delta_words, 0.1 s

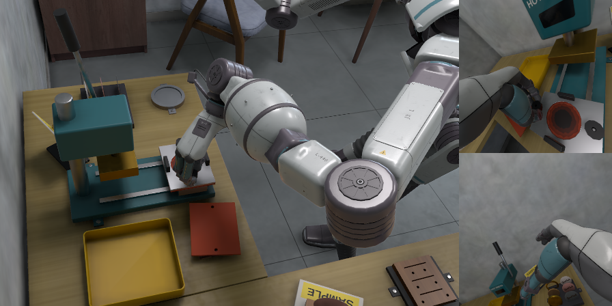R -112 586 1175, -21 41 -89, -96 -25 11, 119, tips 21 -14 152, 30 130 154, 6 130 155. L -10 917 778, 0 100 -1, 47 0 88, 20, tips 21 -36 153, 34 -77 155, 9 -76 154. Camera 1017, 7 73 68, 100 -9 0

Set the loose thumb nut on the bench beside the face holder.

R right 0 L up 11 close 15t501491498i499506498m500505498
